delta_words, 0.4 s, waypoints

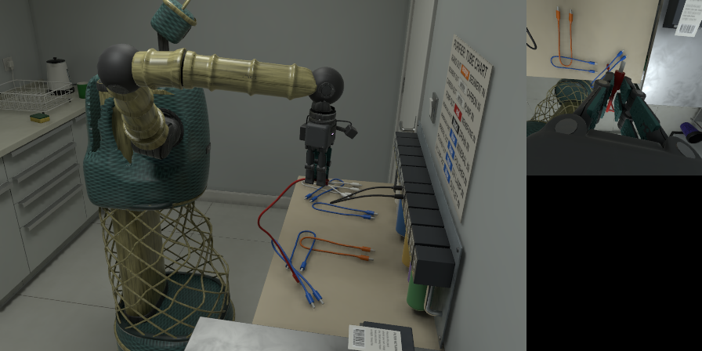R 137 494 1083, -3 100 1, -40 -1 -91, 13. Base. Camera 1688, 0 41 91, 100 0 0

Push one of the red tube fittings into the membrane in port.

R right 5 up 50 tipaway 0 close 13 B500500500
